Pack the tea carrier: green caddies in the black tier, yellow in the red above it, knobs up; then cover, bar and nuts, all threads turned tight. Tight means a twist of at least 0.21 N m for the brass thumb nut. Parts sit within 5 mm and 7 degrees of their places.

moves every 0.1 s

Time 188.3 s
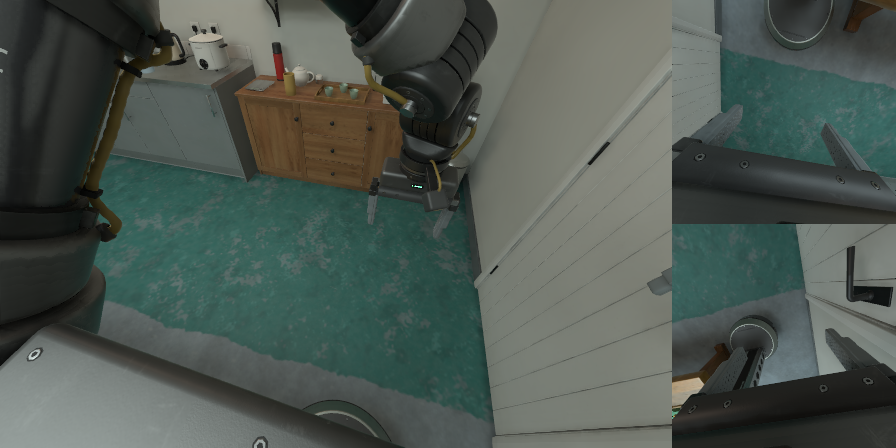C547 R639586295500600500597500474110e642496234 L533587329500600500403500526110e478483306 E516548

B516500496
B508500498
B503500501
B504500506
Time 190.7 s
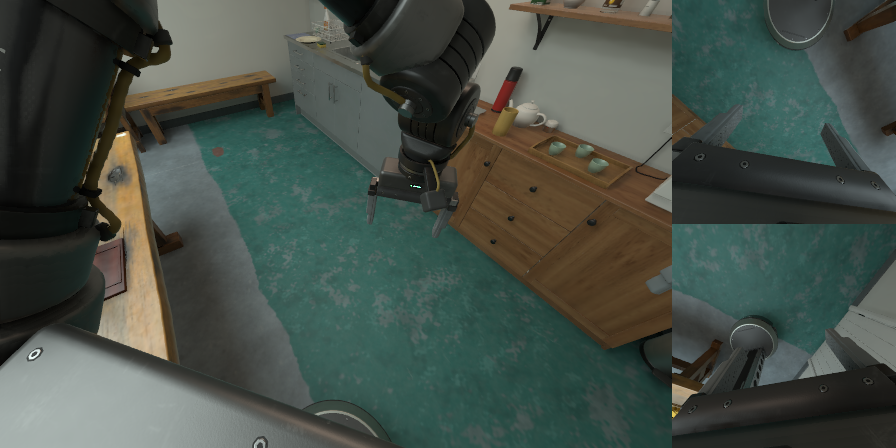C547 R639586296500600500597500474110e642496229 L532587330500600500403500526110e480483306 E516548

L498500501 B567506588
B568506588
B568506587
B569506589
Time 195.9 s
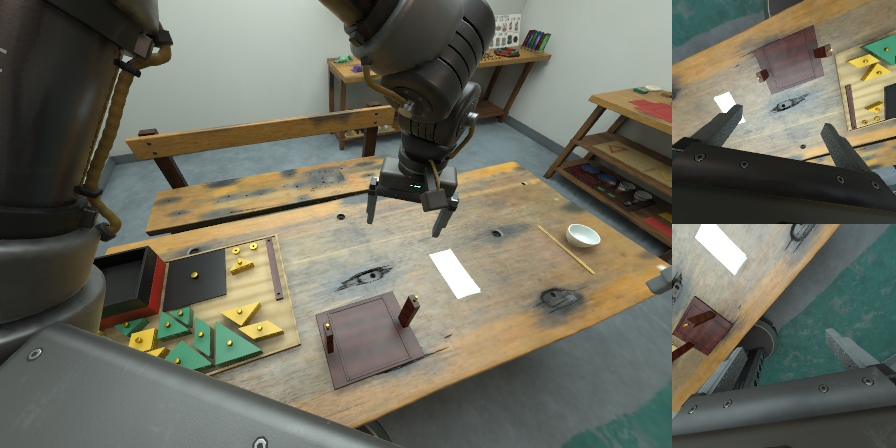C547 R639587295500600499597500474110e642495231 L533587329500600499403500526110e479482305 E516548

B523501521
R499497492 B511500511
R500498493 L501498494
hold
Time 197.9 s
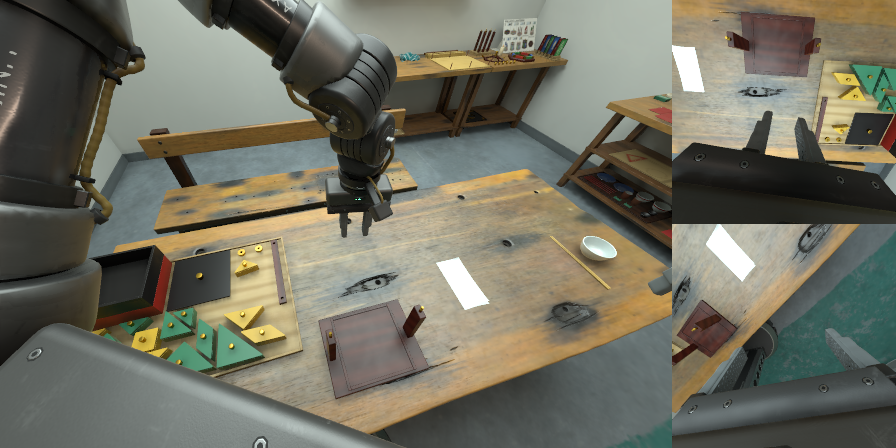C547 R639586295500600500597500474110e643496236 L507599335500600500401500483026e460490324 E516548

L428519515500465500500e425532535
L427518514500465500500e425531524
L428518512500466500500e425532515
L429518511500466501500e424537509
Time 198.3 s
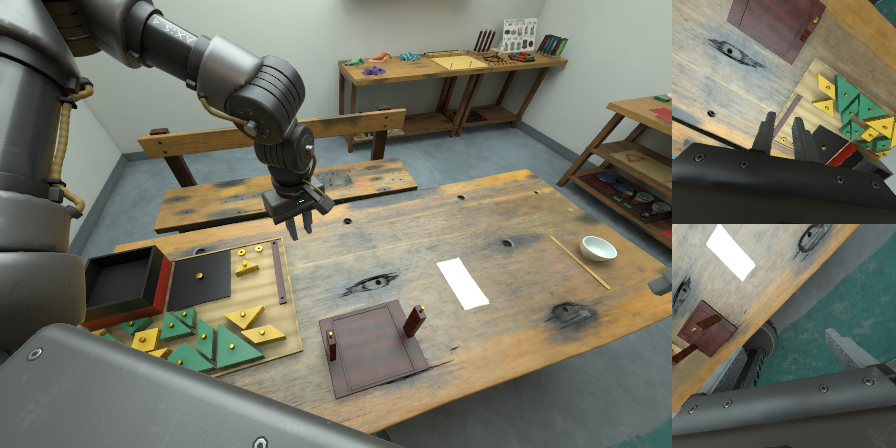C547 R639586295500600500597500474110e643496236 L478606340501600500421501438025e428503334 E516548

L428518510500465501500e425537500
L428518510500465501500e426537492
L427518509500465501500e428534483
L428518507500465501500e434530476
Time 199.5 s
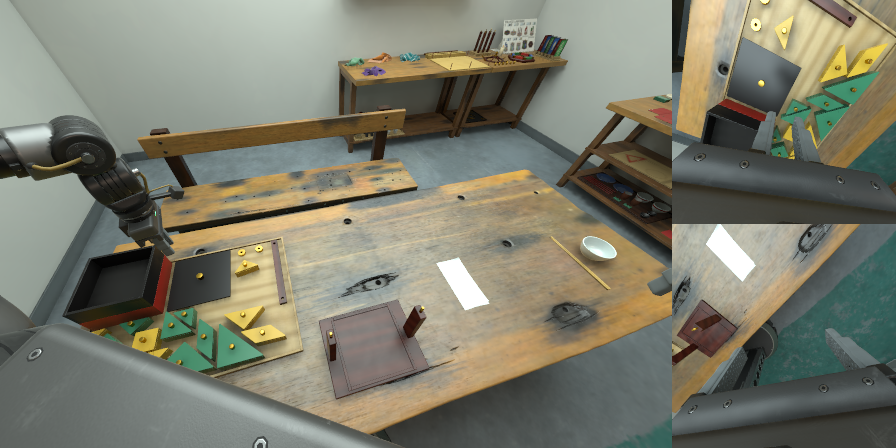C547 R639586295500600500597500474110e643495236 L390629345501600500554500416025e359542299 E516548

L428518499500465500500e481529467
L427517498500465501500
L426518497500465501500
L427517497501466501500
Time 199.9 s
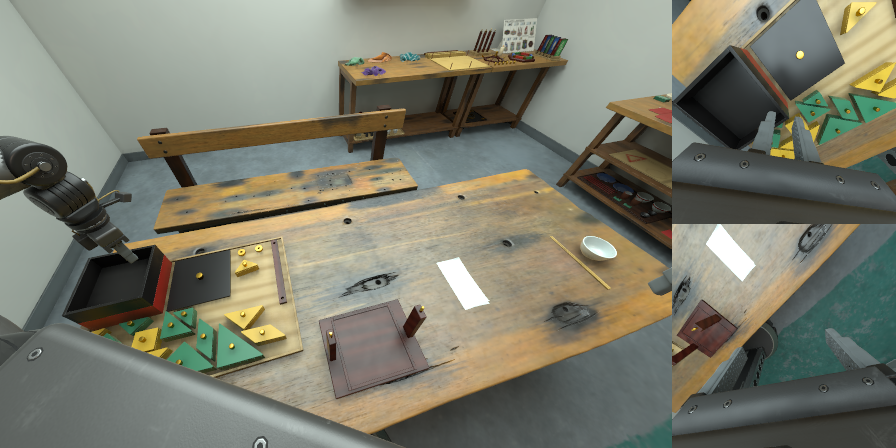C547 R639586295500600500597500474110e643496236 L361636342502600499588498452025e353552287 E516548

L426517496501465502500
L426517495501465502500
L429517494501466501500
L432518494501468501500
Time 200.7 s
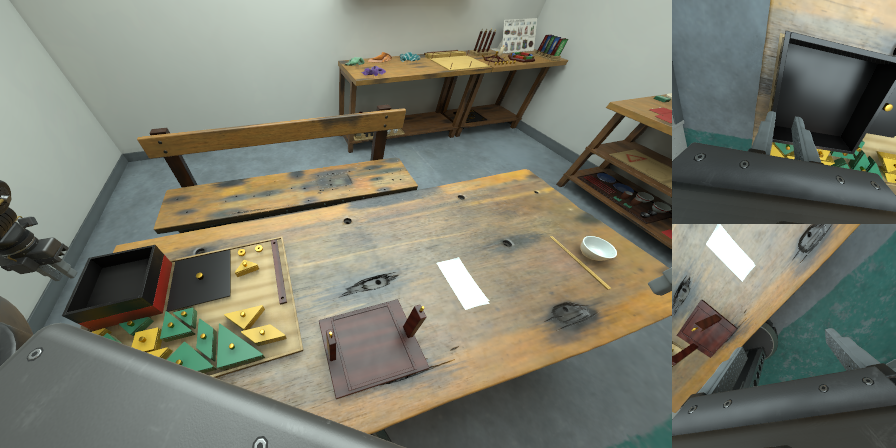C547 R639586295500600500597500474110e643496236 L314651336500600499596500528025e357556296 E516548

L488515501501495500500
hold
L499502502
hold
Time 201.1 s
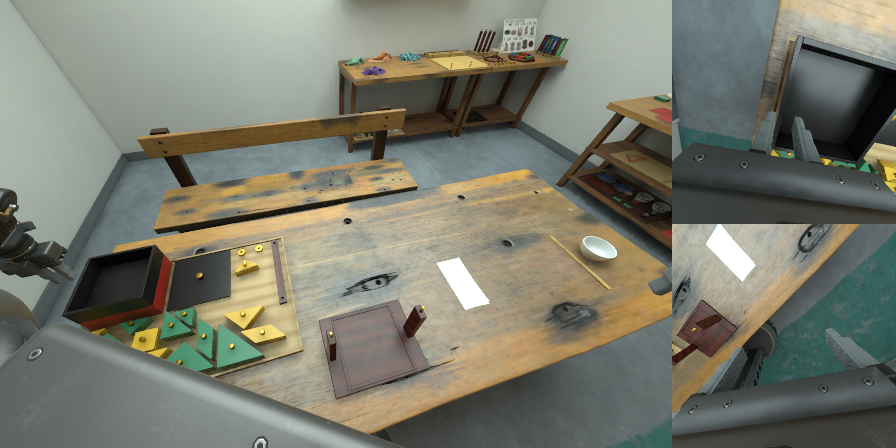C547 R639586295500600500597500474110e643496236 L312654336501600500595499530025e359561300 E516548

hold
hold
hold
hold
L498505501
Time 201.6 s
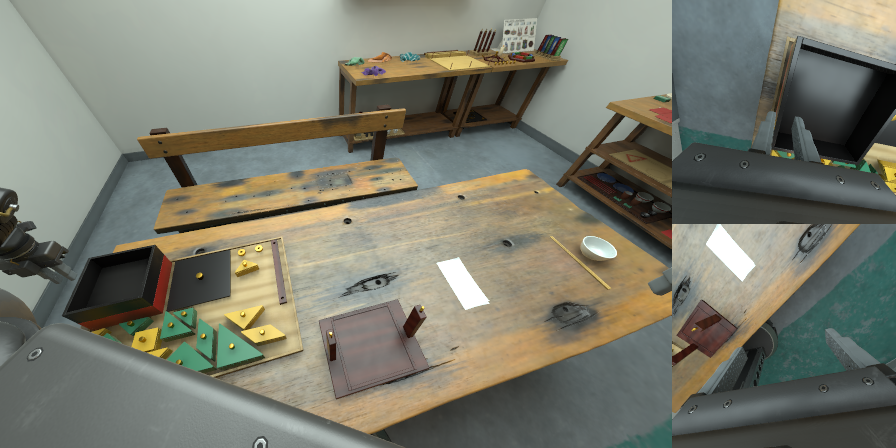C547 R639586295500600500597500474110e643496236 L312654336500600500595500530025e359561300 E516548

L496511502
L494521503500501501500
L494530504
L496535503
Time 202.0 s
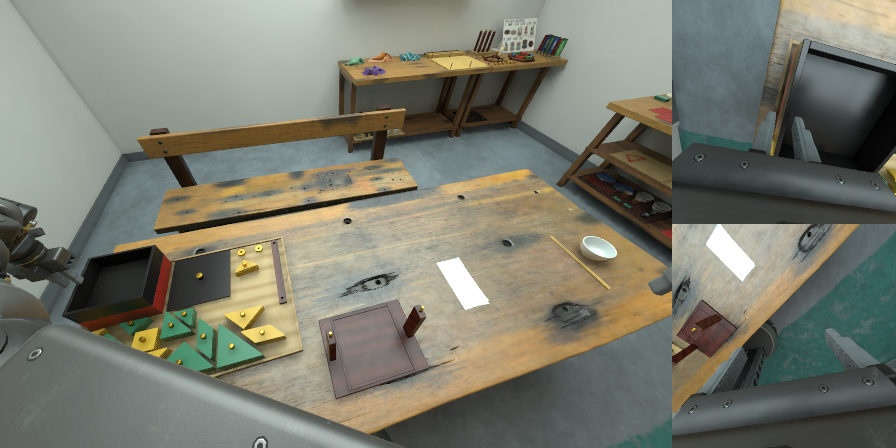C547 R639586295500600500597500474110e643496236 L309663337500600500596500529025e363569304 E516548

L499535501
L500527500
L500517500
L499509500501501500500
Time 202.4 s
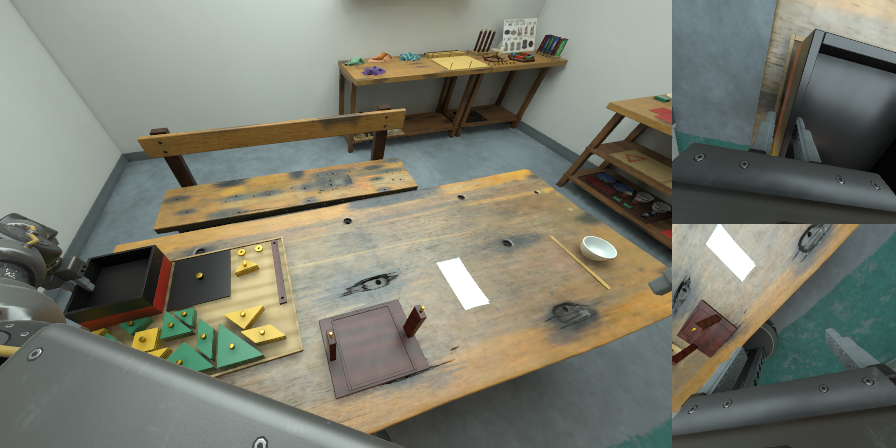C547 R639586295500600500597500474110e643496236 L309673337500600500596500529025e368582305 E516548

L500505500
hold
hold
hold
L500500500500500500476
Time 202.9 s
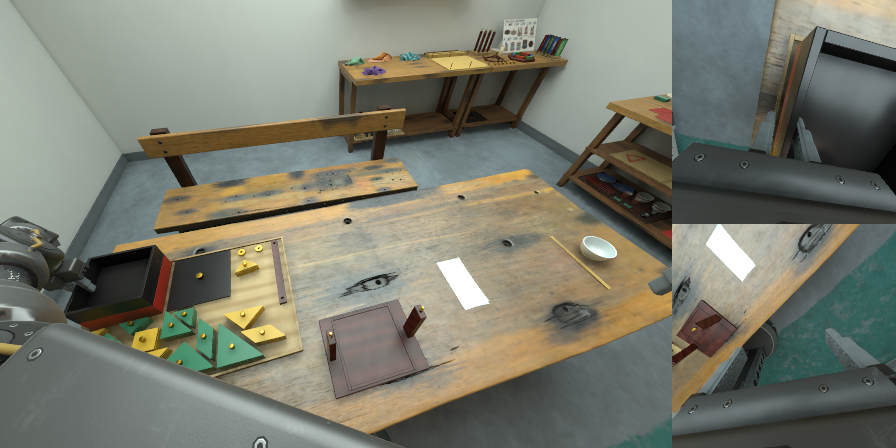C547 R639586295500600500597500474110e643496236 L309674337500600500596500529025e368584304 E516548

hold
hold
hold
hold
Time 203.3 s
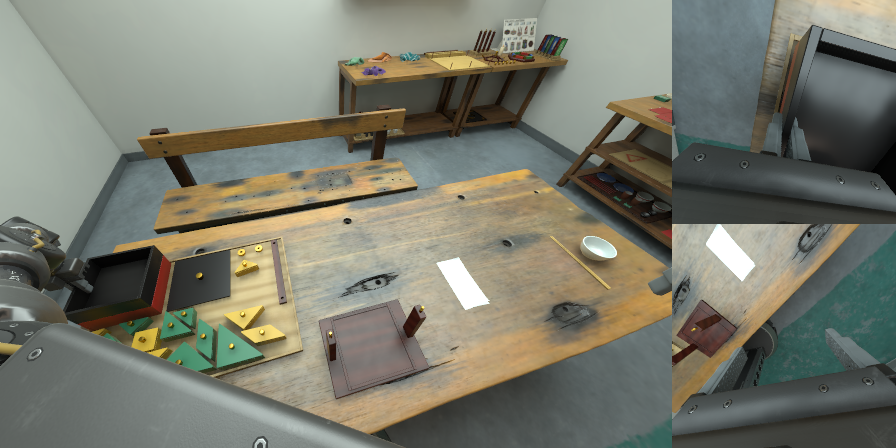C547 R639586295500600500597500474110e643496236 L309674337500600500596500529008e368584304 E516548

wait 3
L499496500
L500492500
L502486500
L506482498
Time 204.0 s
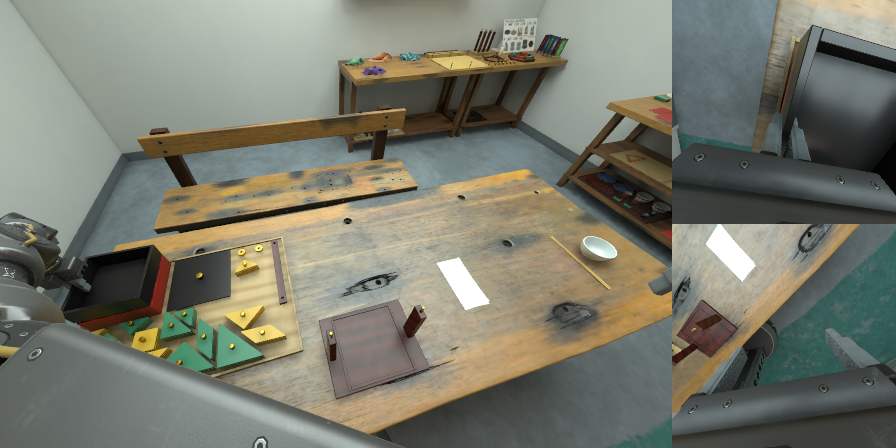C547 R639586295500600500597500474110e643495235 L309672337499600500596501528008e368580305 E516548

L514481496500501499500
L524481495500504498500
L538481494500507498500
L547481493501509497500
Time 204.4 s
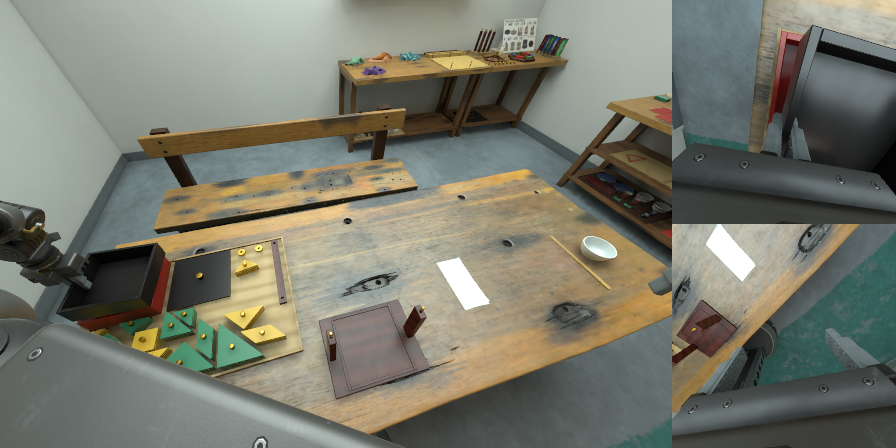C547 R639586295500600500597500474110e643495236 L317666336498600499597502523008e358564297 E516548

L558482492501510497500
L565483491500511497500
L571483491500513498500
L573483491500514498500
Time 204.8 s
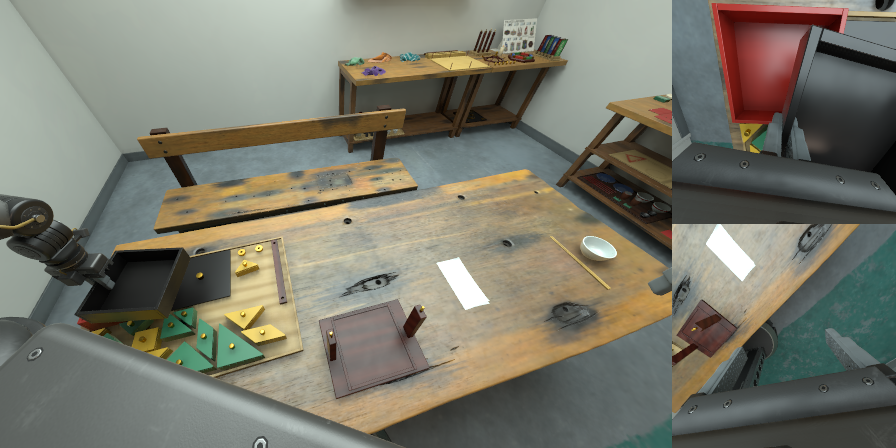C547 R639586295500600500597500474110e643495236 L339660334498600500599502510008e352555283 E516548

L573484490500514497500
L574484489500513497500
L573485489499513497500
L574485489499513497500
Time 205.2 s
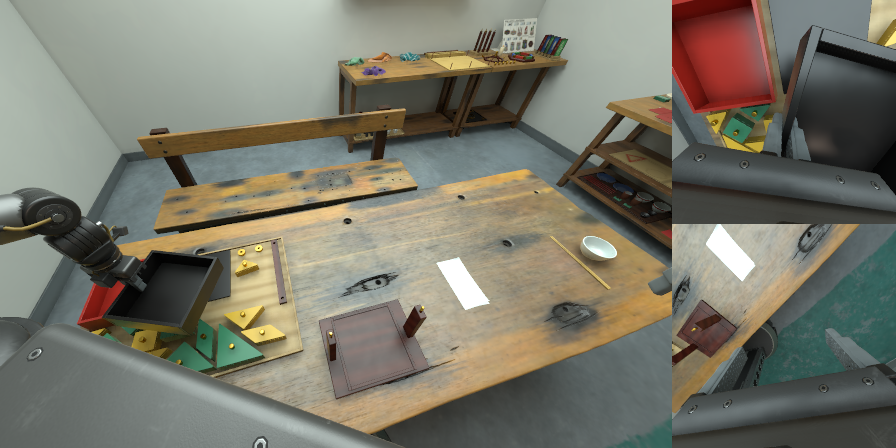C547 R639586295500600500597500474110e643495236 L371653330498600501599502488008e351553281 E516548

L574485490499514498500
L574485490499514498500
L573485490498513498500
L573485489498513498500e525508549
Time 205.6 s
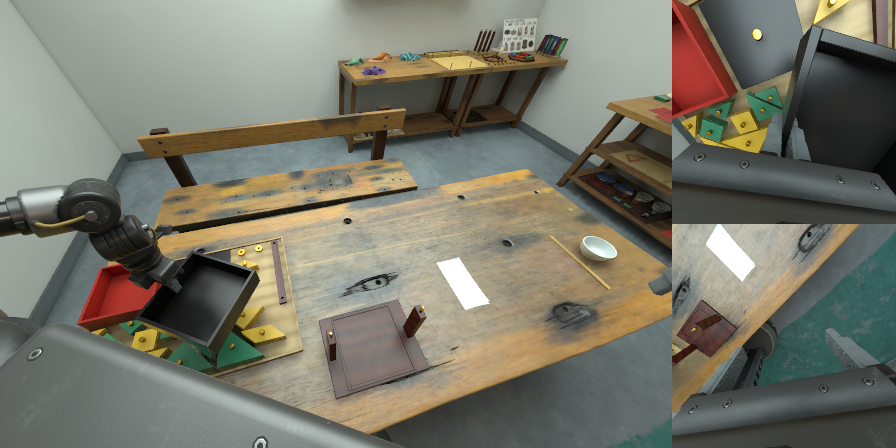C547 R639586295500600500597500474110e643495236 L399647326498600501595502469008e355556293 E516548

L574485489498513498500e534503558
L574485489499514498500e545492565
L574485489498514498500e557482569
Re500499500 L574485489498514499500e572471570
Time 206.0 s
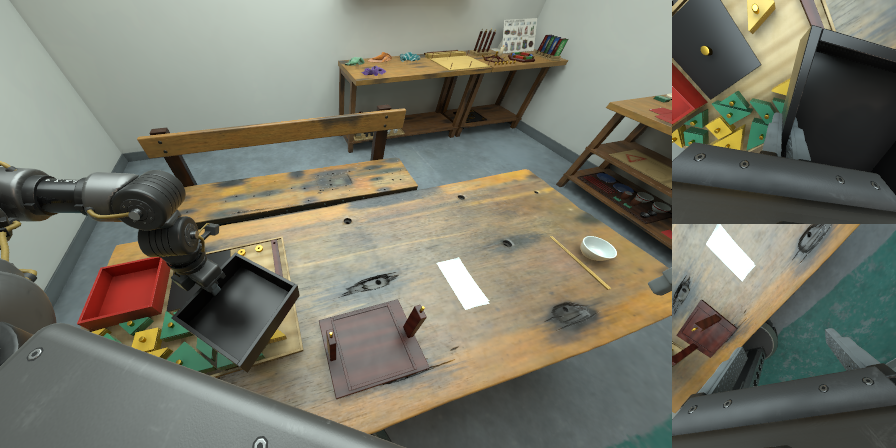C547 R639586295500600500597500474110e643496236 L429641323499600502588502452008e373554319 E516548

L573487489498514499500e586465565
L572489488499514499500e591474553
L572493488498514499500e594479540
L572498488498513499500e592485529
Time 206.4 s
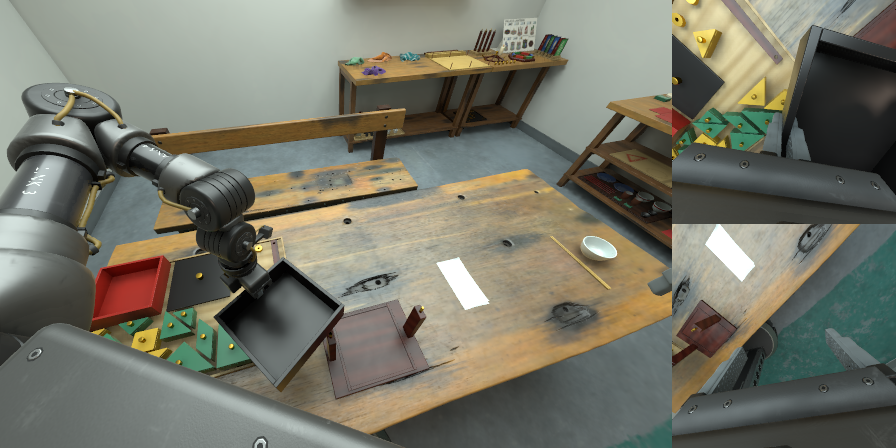C547 R639586295500600500597500474110e642496236 L454637320499600502578502438008e409543342 E516548

L572499489499513498500e589490518
L571500488498513498500e579498508
L572500488498514498500e575500501
L572500490499514499500
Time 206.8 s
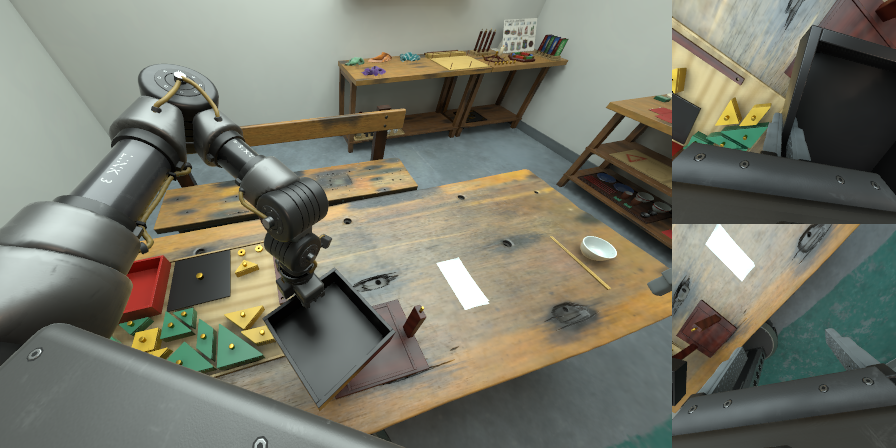C547 R639586295500600500597500474110e643495236 L486638315499600501563501422008e445540348 E516548

L571500490499513498500
L572501489499513498500
L570500489499513498500
L570500489499514499500e557502479
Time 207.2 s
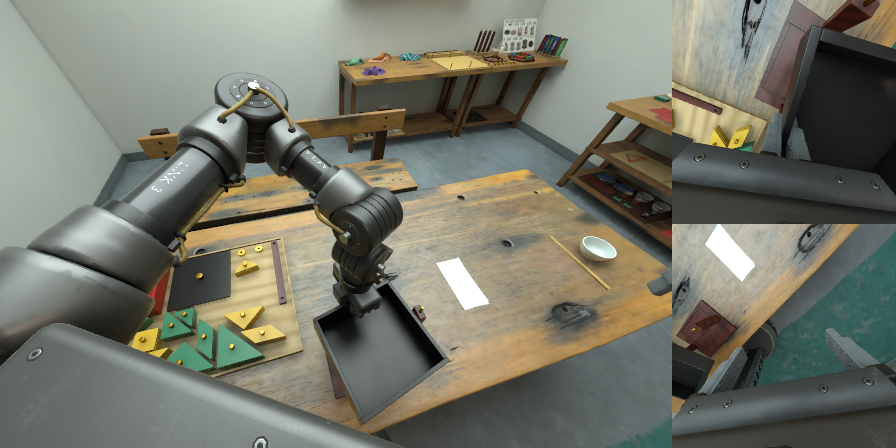C547 R639586295500600500597500474110e643496236 L515639312499600501547501412008e472542343 E516548

L566500490499513499500e553501476
L560500491499511499500e545502477
L548500493499508498500e534502480
L537501495499507498500
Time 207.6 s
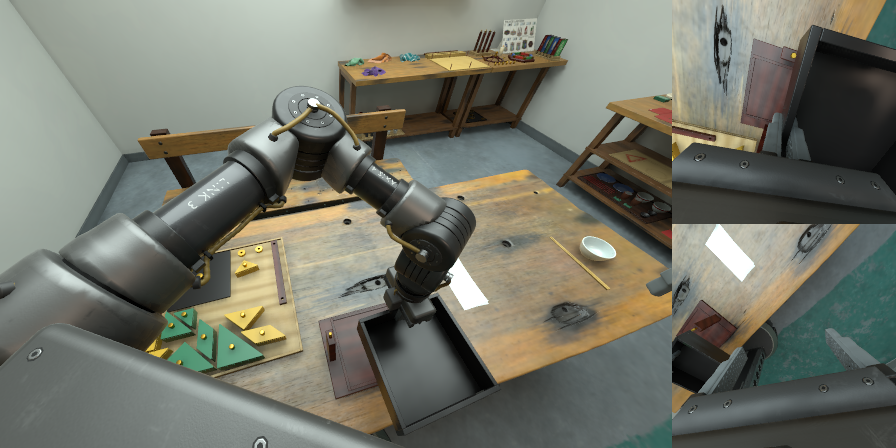C547 R639587295500600500597500474110e642496236 L539640309499600501533501405008e492544334 E516548

L524500497499505498500
L514500498499503499500
L506500499
L502499500
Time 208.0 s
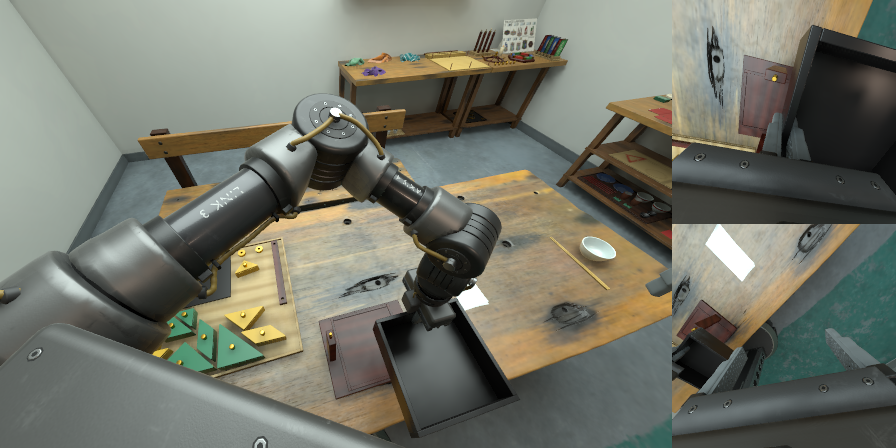C547 R639587295500600500597500474110e643496236 L547641308500600501528501404008e498544330 E516548

hold
L500498500498500499500
hold
L499499499
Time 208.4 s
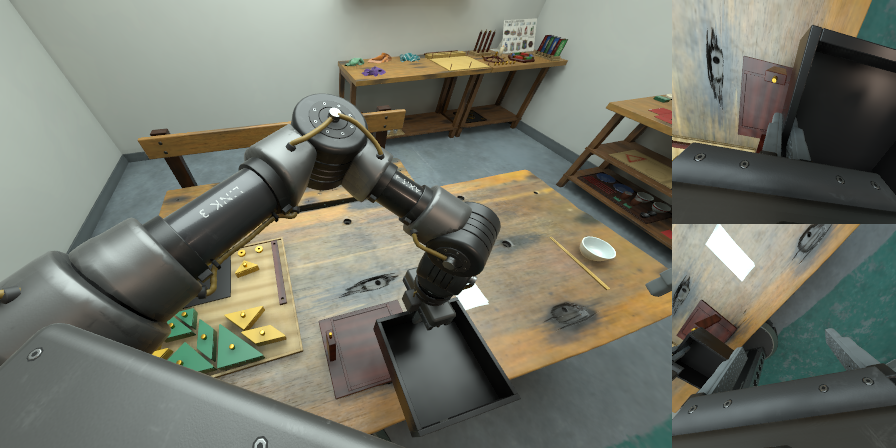C547 R639587295500600500597500474110e643496236 L547640308500600501528500404008e497544330 E516548

hold
hold
hold
L496499503
L491499508
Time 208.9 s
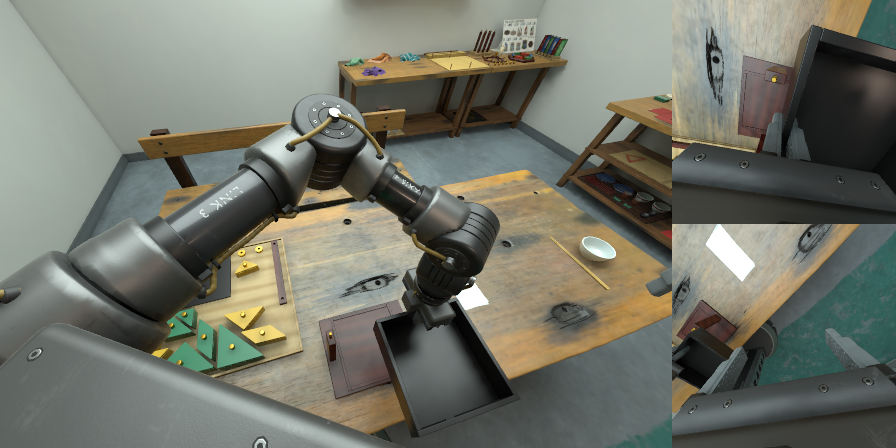C547 R639587295500600500597500474110e643496236 L547641308500600501528500404008e497544331 E516548

L482498517
L473498524498500500500
L464498532
L459500537
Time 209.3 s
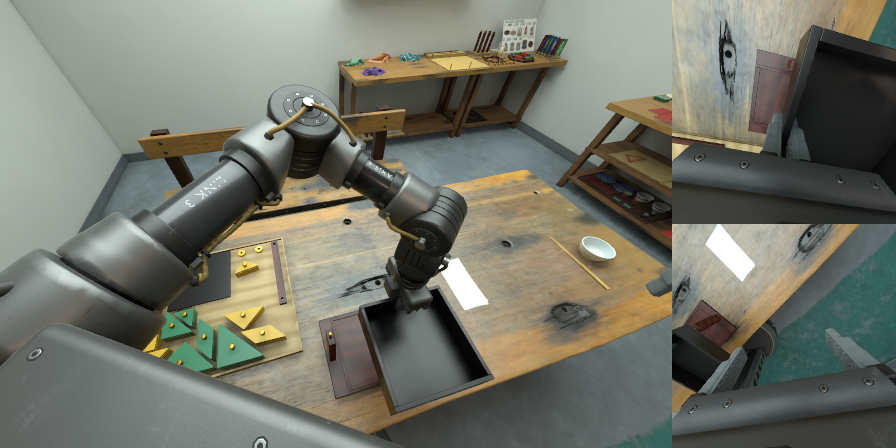C547 R639587295500600500597500474110e643496236 L536640317500600500527500404008e486543337 E516548

L461503535
L467508530499499500500
L476518521
L485529513
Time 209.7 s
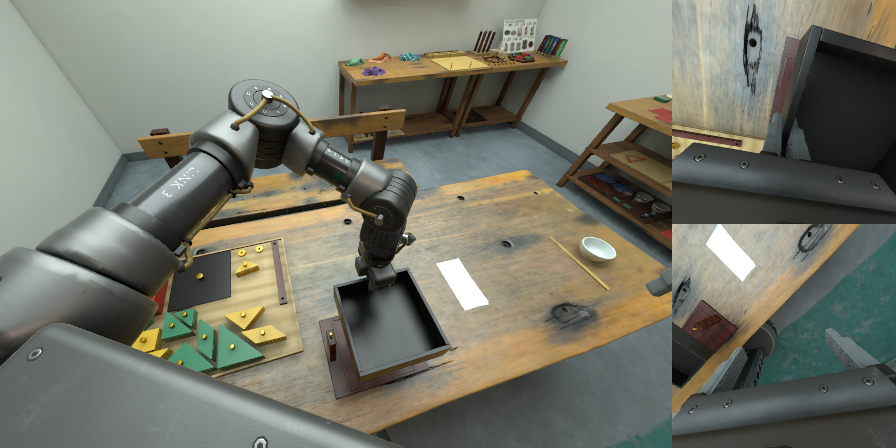C547 R639587295500600500597500474110e643496236 L523644330500600500528500404008e472545344 E516548

L493538506
L498542502e504529499
L500544500
L500544499
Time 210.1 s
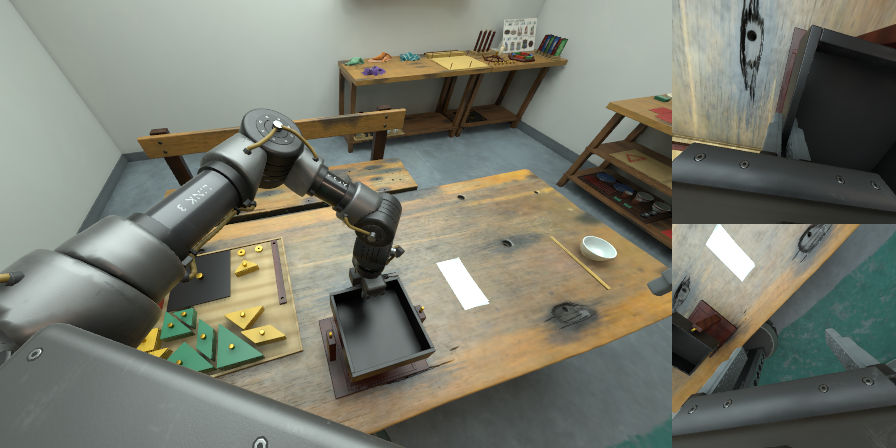C547 R639586295500600500597500474110e643495236 L521661331499600500528500404008e473556343 E516548

L499543499
L500541499
L500535499
L500529499
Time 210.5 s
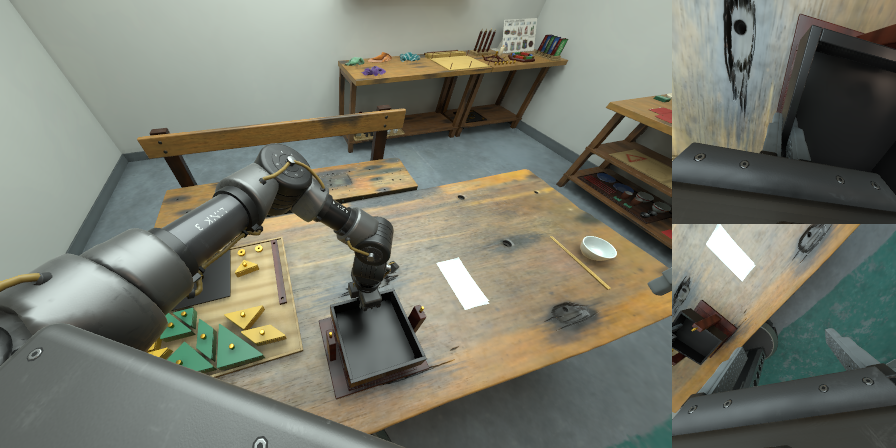C547 R639586295500600500597500474110e643495236 L521676332499600500528500404008e475570341 E516548

L500520499
L500514499e498516497
L500510499e496514498
L499507500e497513498
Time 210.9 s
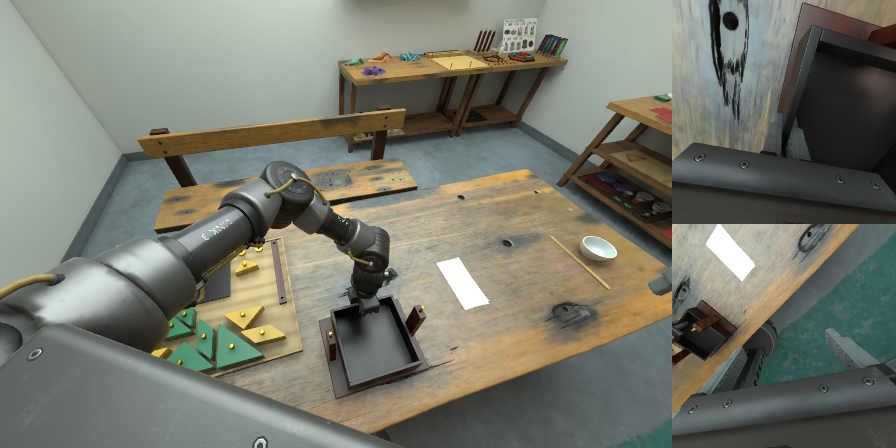C547 R639586295500600500597500474110e643495236 L521685331500600500528500404008e475577339 E516548

L499504500
L500502499
hold
hold
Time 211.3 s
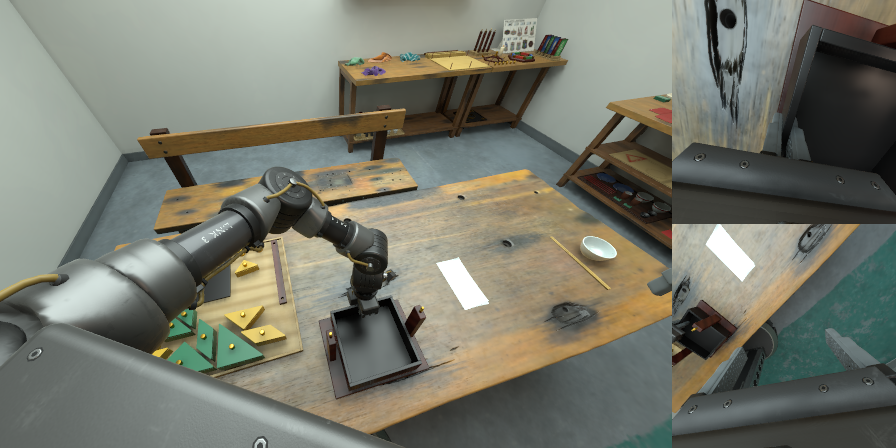C547 R639586295500600500597500474110e643496236 L521687331500600500528500404008e474579339 E516548

hold
hold
L499501500500500500514
hold
hold
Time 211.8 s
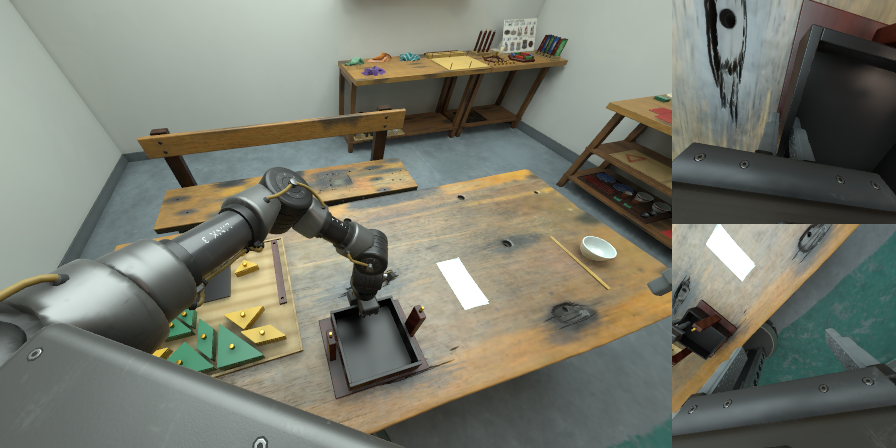C547 R639586295500600500597500474110e643496236 L521687331500600500528500404022e474579339 E516548

hold
L500496500
L500490500
L500481500
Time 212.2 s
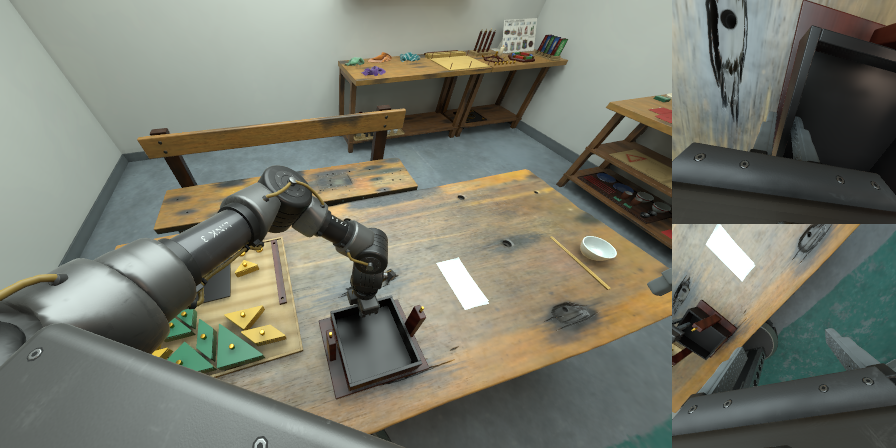C547 R639586295500600500597500474110e643496236 L521686331500600500528500404022e474578339 E516548

L500471500
L498467499500499500506
L493472498500498501500
L486481495500495501500
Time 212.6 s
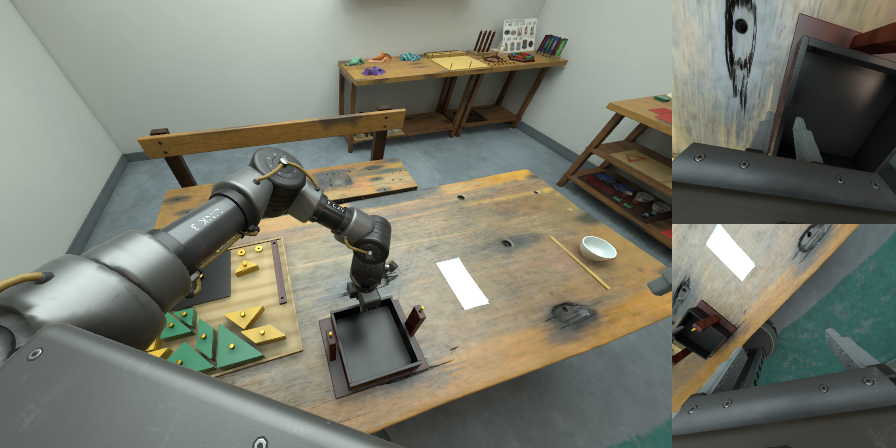C547 R639586295500600500597500474110e643496236 L520674331500600500529500404028e471570342 E516548

L477490493500492500500
L464496489499487500500
L452497486499484500500
L443497483500480500500
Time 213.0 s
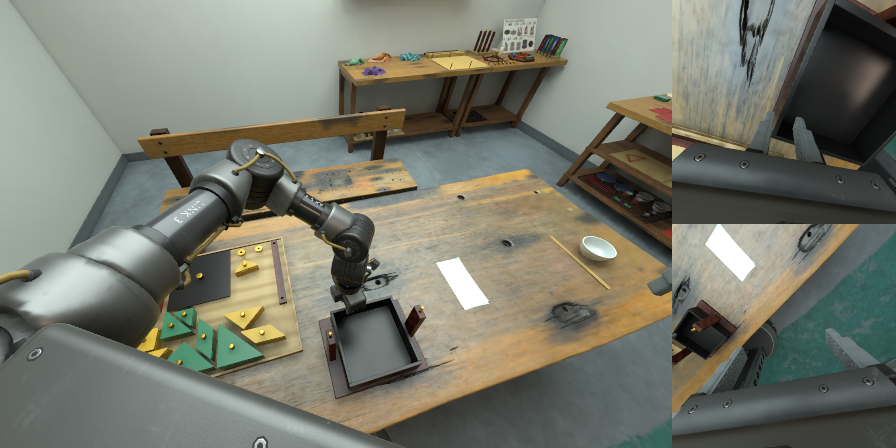C547 R639586295500600500597500474110e643496236 L507671327500600500545500410028e459569345 E516548

L436498481500478500500e446502507
L432500479500476500500e442503504
L430501479500476500500e440504499
L430501479499476501500
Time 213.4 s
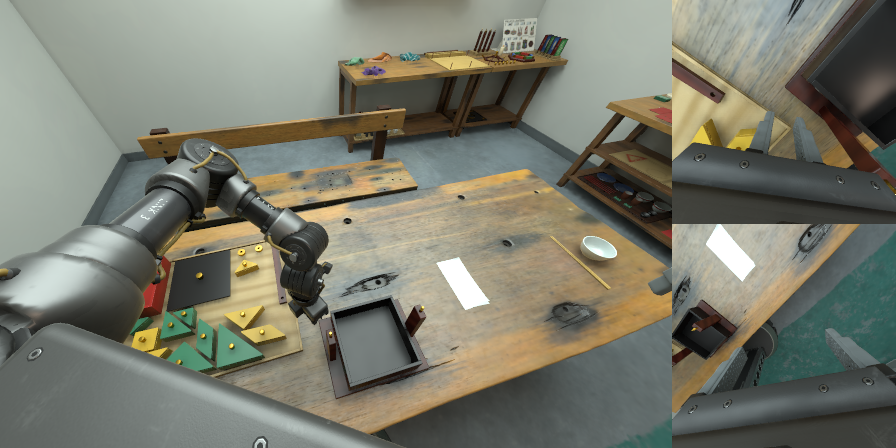C547 R639586295500600500597500474110e643495236 L480671318501600500571500429028e435570347 E516548

L431501480499476501500
L430502479500475500500
L430502478500476500500e417511470
L430502478500476500500
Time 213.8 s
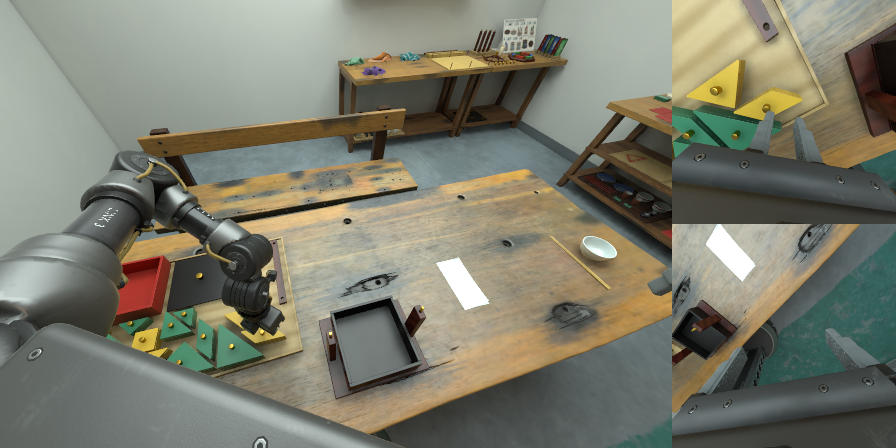C547 R639586295500600500597500474110e643496236 L452671309500600500591500458028e405573339 E516548

L430502479500476500500
L430501479500476500500
L430501479500475500500e418486426
L434501480500476500500e430480423
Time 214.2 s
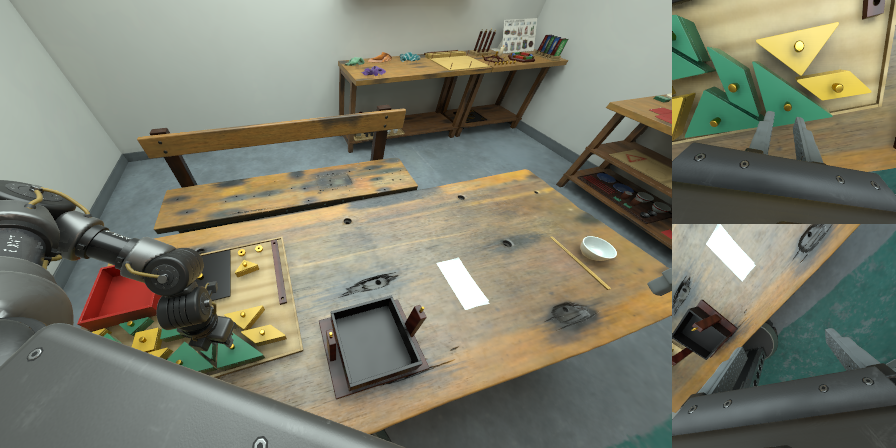C547 R639586295500600500597500474110e643496236 L425672300501600500600499491028e371570314 E516548

L438501481500478500500e445475427
L446501484500481500500e461475438
L456501487500485500500
L469501491500489500500
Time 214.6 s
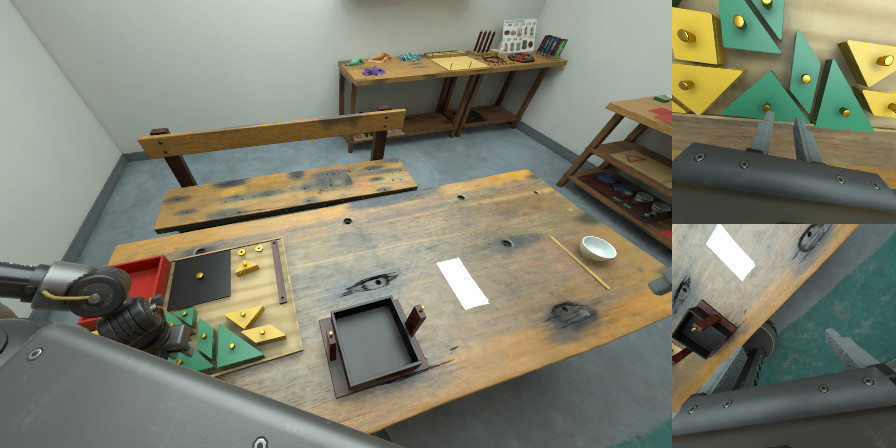C547 R639586295500600500597500474110e643495236 L402672294500600500598500518028e354561289 E516548

L480501494500493500500
L489501497
L495501499500499500500
L499500500
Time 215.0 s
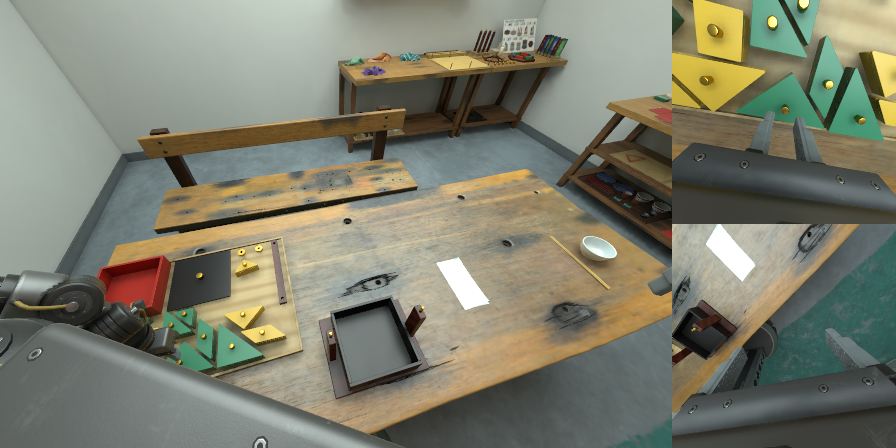C547 R639586295500600500597500474110e643495236 L396673291501600500597500524028e351558283 E516548

hold
hold
hold
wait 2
L501508500
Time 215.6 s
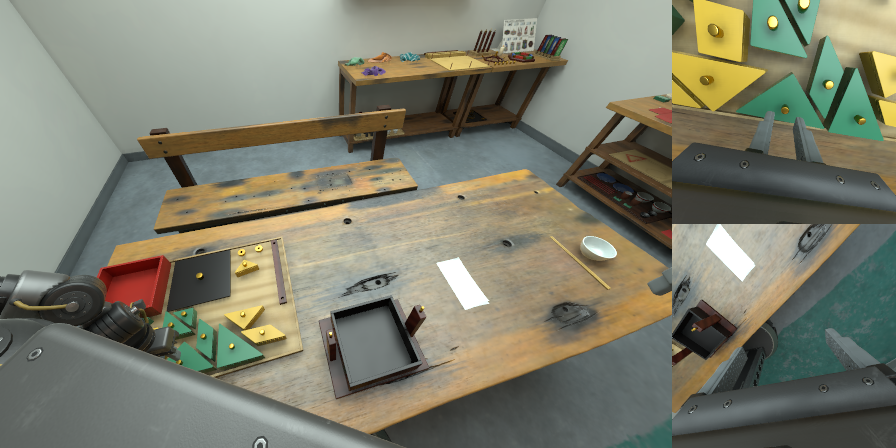C547 R639586295500600500597500474110e643495236 L397673292500600500597500524028e351558283 E516548

L501517500500499500500
L501524499
L501525500
L501520500
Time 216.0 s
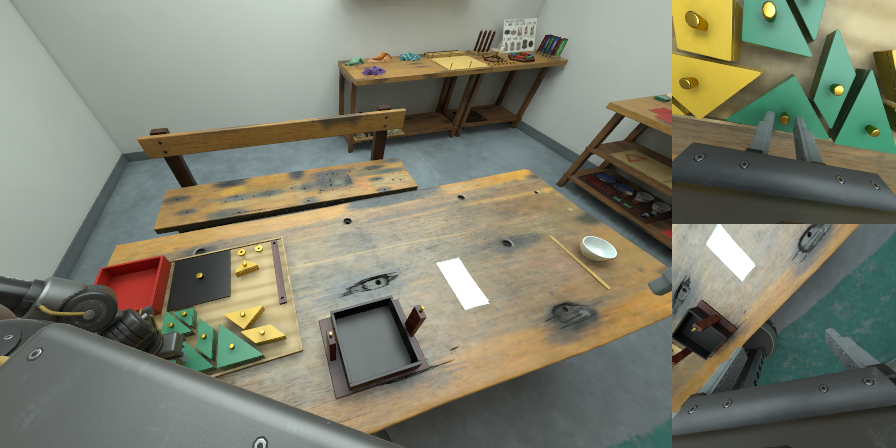C547 R639586295500600500597500474110e643495236 L397682291500600500597500525028e354563288 E516548

L501513500
hold
L500501499
hold
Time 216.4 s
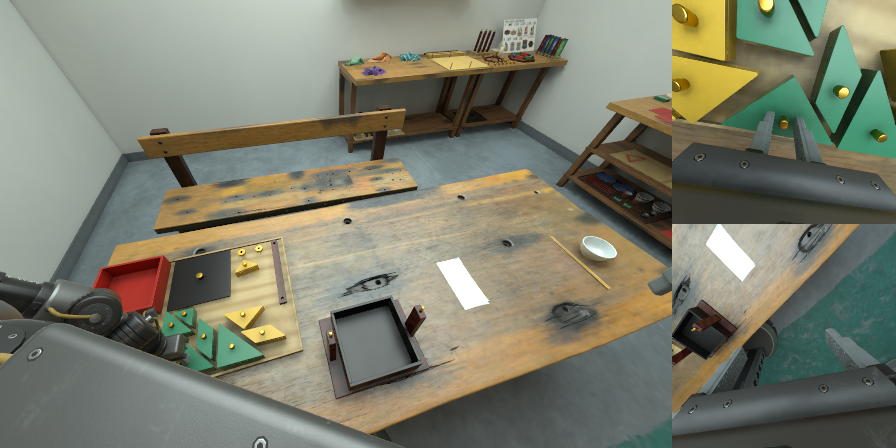C547 R639586295500600500597500474110e643495236 L397684291500600500597500525028e355565291 E516548

L500500500500500500472
hold
hold
hold
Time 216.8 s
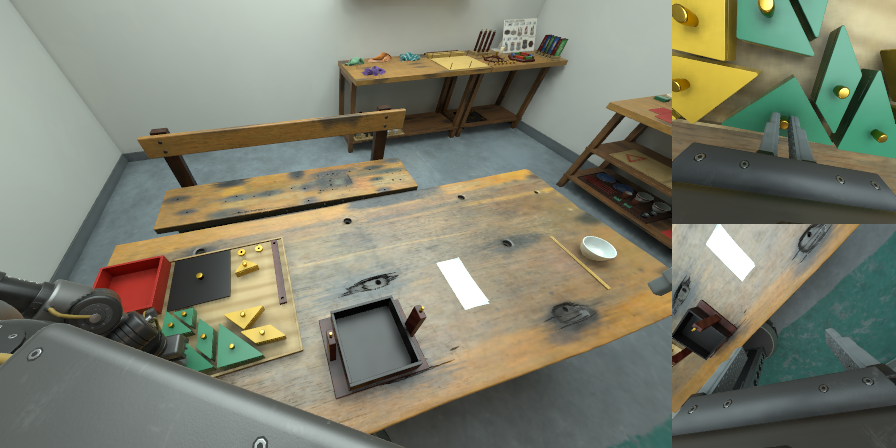C547 R639586295500600500597500474110e643495236 L397684291500600500597500525013e355565290 E516548

hold
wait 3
L500494500
L500487500
L500478500
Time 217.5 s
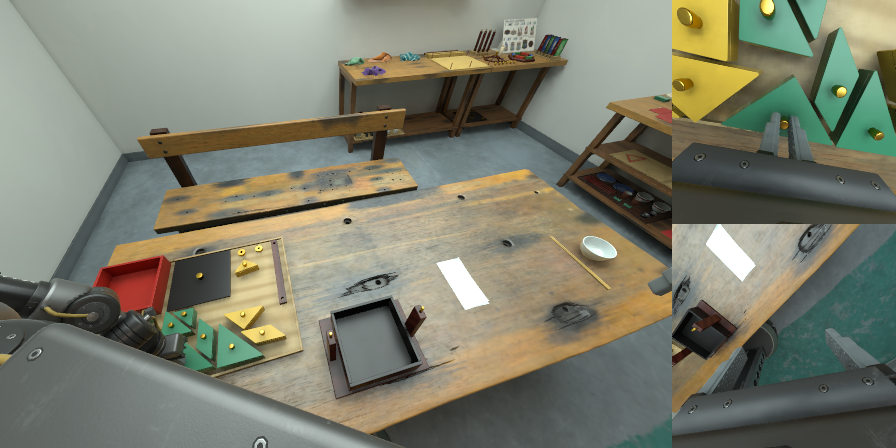C547 R639586295500600500597500474110e643495236 L397682291500600500597500525013e354564289 E516548

L501471500
L505470504500502500500
L510474509500504500500
L518477516500507500500
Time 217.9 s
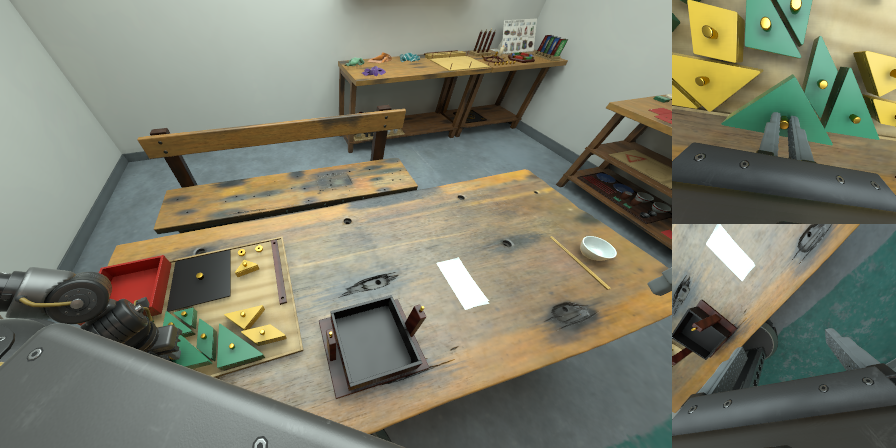C547 R639586295500600500597500474110e643495236 L399671293501600500597499523013e352559284 E516548

L525479523500510500500
L534479531500514501500
L541480535499517501500
L548480536499519500500
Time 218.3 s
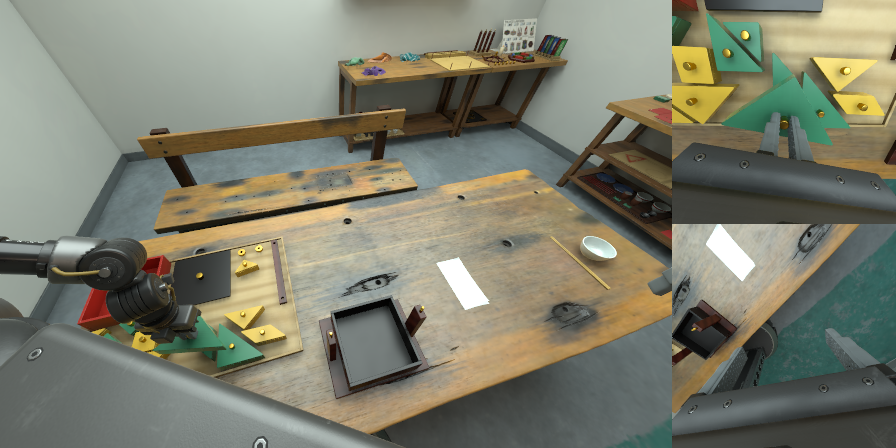C547 R639586295500600500597500474110e643495236 L411662304500600500600500505013e358562298 E516548

L553480534500521500500
L554480530500521500500
L555479526500521500500e555491559
L554479520500521500500e560478556
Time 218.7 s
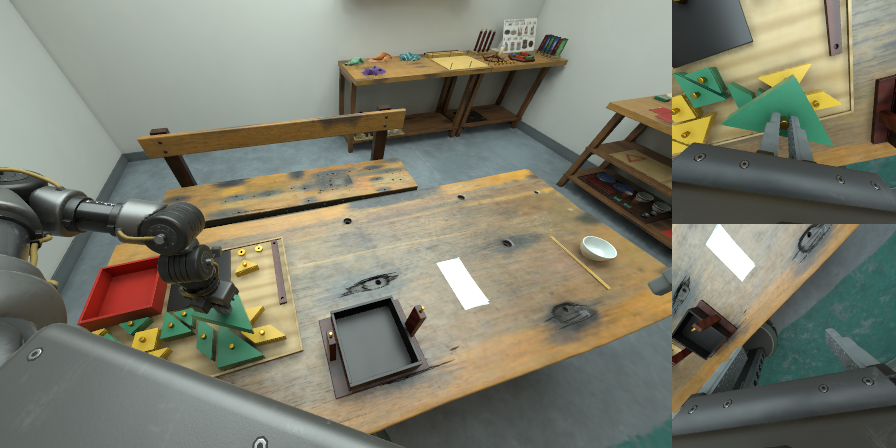C547 R639586295500600500597500474110e643495236 L433654317501600499597499476013e376563322 E516548

L554479516501521500500e563476549
L555480511500521500500e565474542
L556479507500521500500e566476535
L556479502500521500500e566479528
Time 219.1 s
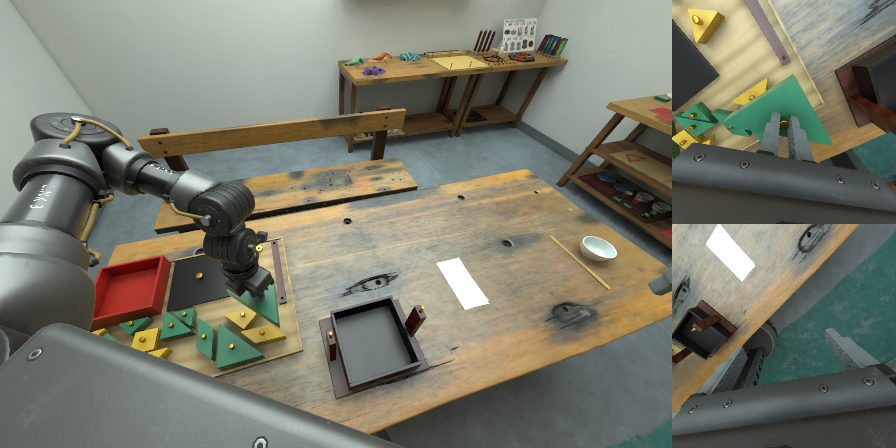C547 R639586295500600500597500474110e643495236 L452647322500600500587500452013e402552340 E516548

L557479497500521500500e570475522
L557479493500521500500e572470516
L558480489500522500500e571474510
L557483483500521499500e566482504
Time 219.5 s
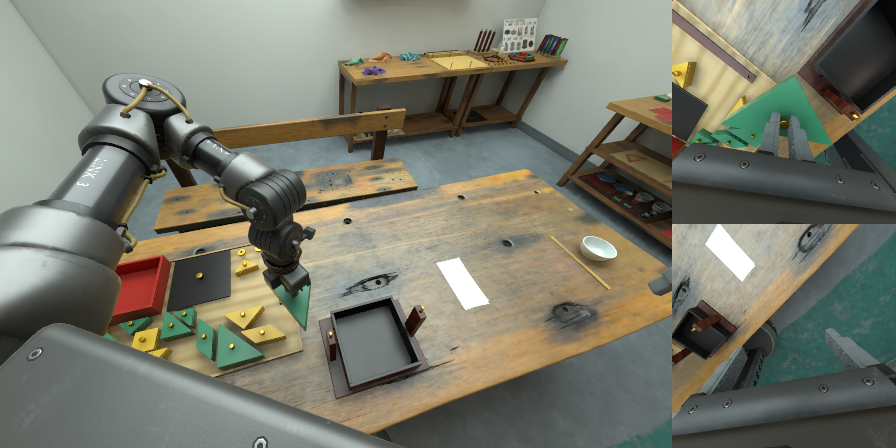C547 R639586295500600500597500474110e643495236 L477638321499600500567500425013e431542348 E516548

L558486479500521499500e569486499
L556492476500520499500
L553500474500519500500
L545514475500516500500
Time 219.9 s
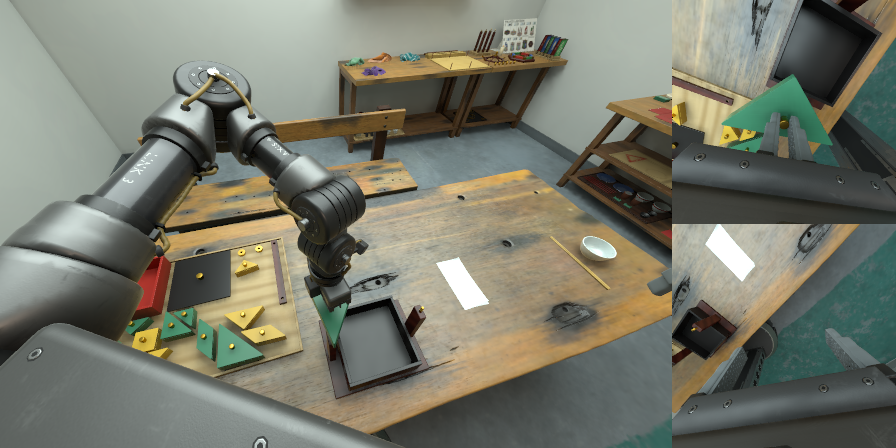C547 R639586295500600500597500474110e643496236 L500635312500600500543500410013e458540347 E516548

L536526478500513500500
L525538483499509499500
L516546489500506499500
L507549495500503499500
